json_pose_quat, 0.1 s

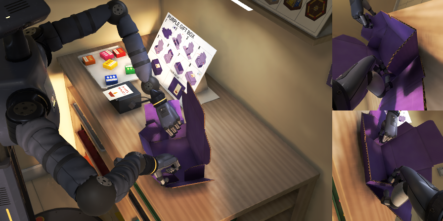R 488 -199 65, 41 -12 -90, 61 77 18, 14, tips 17 26 106, 17 67 108, 7 44 75, -10 40 66, -21 39 60. L 556 62 33, 44 4 -90, -5 100 2, 0, tips 18 -37 105, 20 -51 106, 6 -46 60, -10 -43 56, -22 -42 50. Base. Camera 264 -1206 1178, 16 77 -62, 98 -20 0
{"right": {"position": [0.488, -0.199, 0.065], "rotation": [0.219, 0.337, 0.916, 0.016], "gripper": 0.014, "thumb": [0.017, 0.026, 0.106], "index": [0.017, 0.067, 0.108], "middle": [0.007, 0.044, 0.075], "ring": [-0.010, 0.040, 0.066], "little": [-0.021, 0.039, 0.060]}, "left": {"position": [0.556, 0.062, 0.033], "rotation": [0.228, -0.023, 0.973, 0.017], "gripper": 0.000, "thumb": [0.018, -0.037, 0.105], "index": [0.020, -0.051, 0.106], "middle": [0.006, -0.046, 0.060], "ring": [-0.010, -0.043, 0.056], "little": [-0.022, -0.042, 0.050]}, "base": [0.000, 0.000, 0.000]}

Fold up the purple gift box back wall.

{"right": {"position": [0.492, -0.197, 0.061], "rotation": [0.217, 0.337, 0.916, 0.016], "thumb": [0.017, 0.025, 0.106], "middle": [0.006, 0.044, 0.075], "ring": [-0.010, 0.041, 0.066]}, "left": {"position": [0.559, 0.065, 0.018], "rotation": [0.222, -0.023, 0.975, 0.018], "thumb": [0.021, -0.058, 0.092], "index": [0.023, -0.032, 0.092], "middle": [0.006, -0.044, 0.063], "little": [-0.021, -0.041, 0.051]}}
